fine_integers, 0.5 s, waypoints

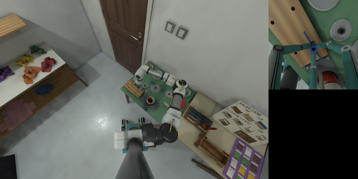R 537 -110 80, -1 -2 -100, -29 -96 2, 16, tips 0 -13 198, 13 8 199, -13 8 199. Base. Camera 89 -13 1079, 39 -3 -92, -9 -100 0
53696,-10966,7961,30857,-4506,-149,1618,0,-1300,19809,1335,780,19881,-1278,786,19870,0,0,0

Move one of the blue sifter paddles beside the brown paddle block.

53798,-10877,5285,30604,-4232,-264,126,0,203,19312,-863,-520,18885,893,-355,18970,5,-7,12
